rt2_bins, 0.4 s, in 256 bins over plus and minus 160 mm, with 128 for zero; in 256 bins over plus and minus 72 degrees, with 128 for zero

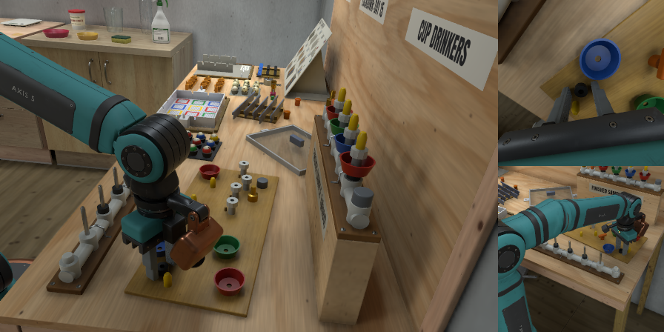R 578 -144 23, 0 0 -100, 51 86 0, 35. Camera 729 -625 496, -3 88 -48, 100 6 6

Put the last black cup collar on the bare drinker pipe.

0 128 128 128 128 128 128 218
